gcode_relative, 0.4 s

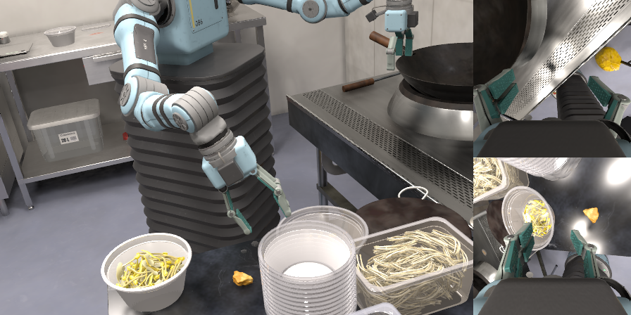R 503 -490 902, 39 15 -91, -75 -52 -41, 68. L 552 212 970, 0 0 -100, 0 -100 0, 120. Camera 904 -1146 1409, -50 74 -45, 85 51 -12

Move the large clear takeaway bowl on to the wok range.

T1 G91 G1 X5.8 Y2.5 Z-14.0 A-0.1 B-0.4 C0.0 S50.3
